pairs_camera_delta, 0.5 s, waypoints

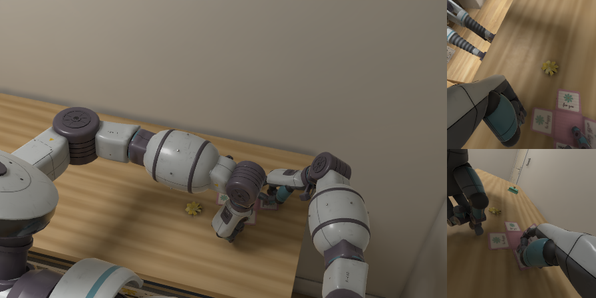R 149 171 1614, -17 75 64, -72 -54 44, 0, tips 44 96 117, 41 137 149, 7 49 80. L 51 215 1524, 41 30 86, 71 -70 -10, 0, tips 30 -54 100, 26 -60 154, 8 -54 93. Base. Camera 2055, 3 -72 -69

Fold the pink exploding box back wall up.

R: position x=+0 y=+3 z=+4 rotation rx=-0.7 ry=+0.7 rz=-0.8 thumb thumb_x=+0 thumb_y=+0 thumb_z=+0 index index_x=-1 index_y=-1 index_z=+1 middle middle_x=+0 middle_y=+0 middle_z=+0 | L: position x=+1 y=+15 z=+9 rotation rx=-0.1 ry=-1.3 rz=-1.1 thumb thumb_x=+1 thumb_y=+0 thumb_z=+0 index index_x=+0 index_y=+1 index_z=-1 middle middle_x=+0 middle_y=+0 middle_z=+0 | base forward=+0 left=+0 turn_left=+0.0
